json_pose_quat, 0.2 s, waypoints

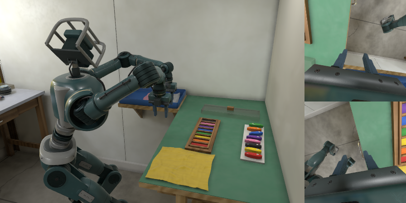R 428 -91 109, 9 13 -99, 76 -64 -1, 50. L 524 67 107, -1 0 -100, -78 62 1, 48. Base. Camera 5 -1247 658, 29 89 -36, 95 -32 -3
{"right": {"position": [0.428, -0.091, 0.109], "rotation": [0.038, -0.904, -0.420, -0.067], "gripper": 0.050}, "left": {"position": [0.524, 0.067, 0.107], "rotation": [0.003, 0.434, -0.901, -0.004], "gripper": 0.048}, "base": [0.000, 0.000, 0.000]}

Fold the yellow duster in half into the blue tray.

{"base": [-0.013, -0.035, -0.010]}
